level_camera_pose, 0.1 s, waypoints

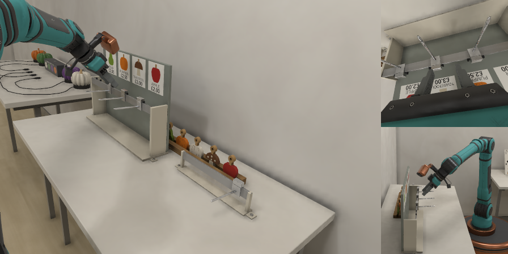R -287 269 1063, 49 76 42, -65 0 76, 52. Camera 1271, 3 38 93, 100 -7 0
R428567516549576542435500576052

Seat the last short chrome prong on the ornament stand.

R443567493549577542435500576052
